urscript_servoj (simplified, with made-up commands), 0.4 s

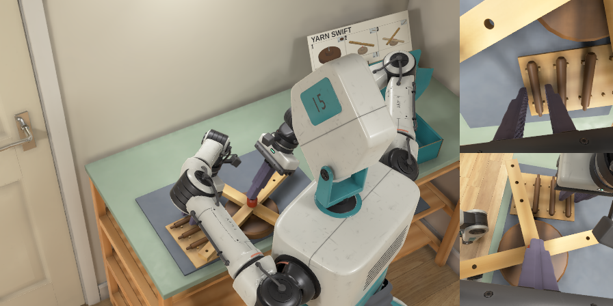R joints 121 60 -128 131 -81 42 172, 382 -127 863, 17 48 -86, 94 -33 0, 0. L joints 101 -13 -123 61 -74 81 -39, 505 -4 784, 9 31 -95, -96 29 1, 30. Torso joints 274. Base. Camera -338 911 2284, 43 -56 -71, -77 -63 3
right: servoj([2.1065, 1.0511, -2.2277, 2.2850, -1.4168, 0.7402, 3.0004])
right: rq_move(255)
left: servoj([1.7547, -0.2190, -2.1443, 1.0603, -1.2976, 1.4077, -0.6793])
left: rq_move(195)
set_torso([0.274])
set_base([0.000, 0.000, 0.0000])

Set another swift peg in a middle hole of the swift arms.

right: servoj([2.0988, 1.0448, -2.2329, 2.2801, -1.4253, 0.7360, 3.0044])
left: servoj([1.7347, -0.2159, -2.1272, 1.0526, -1.3254, 1.4170, -0.6766])
